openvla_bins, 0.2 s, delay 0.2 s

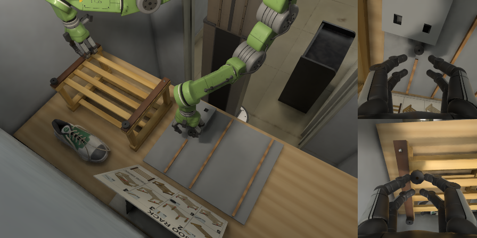R -390 -282 1084, 5 50 87, 83 46 -32, 24, tips 18 -20 147, 18 20 146, -18 12 145, -18 -13 145. L 39 43 1054, 5 49 87, 94 27 -20, 43, tips 18 30 147, 18 -29 147, -18 -29 147, -18 29 146. Base. Camera 1024, -4 -49 -87

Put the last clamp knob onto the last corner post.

128 123 131 128 128 128 20 128 128 128 128 128 128 128 129 128 128 127 129 128 128 128 128 128 128 87 128 128 128 128 128 128 128 128 128 128 128 128 128 128 128
